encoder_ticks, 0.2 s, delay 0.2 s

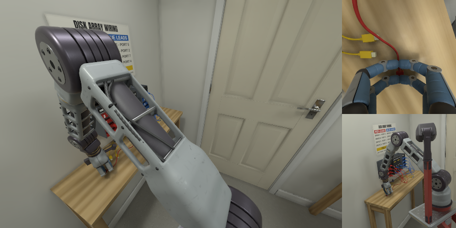R joints -17 43 106 -15 32 -148, 805 126 829, 3 -13 -99, -100 4 -3, 0, tips 18 -7 130, 18 6 130, -18 6 130, -18 -6 131. Torso joints 419. Base. Camera 276 132 1414, 65 -56 -51, -65 -76 0
1854,2538,3258,1882,2415,363,0,18,-7,130,18,6,130,-18,6,130,-18,-6,131,419,0,0,2048

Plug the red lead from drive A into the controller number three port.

1860,2544,3249,1909,2431,344,0,18,-6,129,18,3,128,-18,4,129,-18,-3,129,419,0,0,2048
